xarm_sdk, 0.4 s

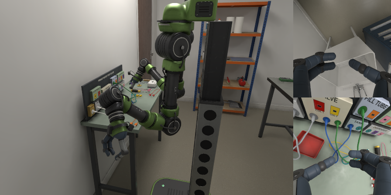R 495 -362 1036, 60 -24 -76, 10 -92 37, 27, tips 0 -23 129, 12 21 130, -12 22 130. L 253 521 1052, 9 28 -96, -85 52 7, 27, tips 0 22 129, 12 -21 131, -12 -21 130. Base. Camera -25 1064 1544, 24 -90 -37, -97 -26 0
right.set_servo_cartesian([494.7, -362.4, 1035.7, 153.8, -32.1, 20.7])
right.set_gripper_position(181)
right.move_thumb(0.0, -22.5, 129.4)
right.move_index(11.5, 21.4, 130.3)
right.move_middle(-11.5, 21.6, 130.1)
left.set_servo_cartesian([253.3, 520.7, 1051.8, 175.7, 16.6, -122.5])
left.set_gripper_position(179)
left.move_thumb(0.0, 22.5, 129.2)
left.move_index(11.5, -21.3, 130.6)
left.move_middle(-11.5, -21.0, 130.4)
base.move(0.0, 0.0, 0.0)

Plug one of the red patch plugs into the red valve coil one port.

right.set_servo_cartesian([462.0, -425.1, 1035.7, 180.6, -24.9, -19.7])
right.set_gripper_position(182)
right.move_thumb(0.0, -22.4, 129.5)
right.move_index(11.5, 21.4, 130.0)
right.move_middle(-11.5, 21.5, 130.2)
left.set_servo_cartesian([253.1, 520.7, 1051.9, 175.7, 16.6, -122.5])
left.set_gripper_position(180)
left.move_thumb(0.0, 23.2, 129.9)
left.move_index(11.5, -22.0, 131.0)
left.move_middle(-11.5, -21.5, 130.5)
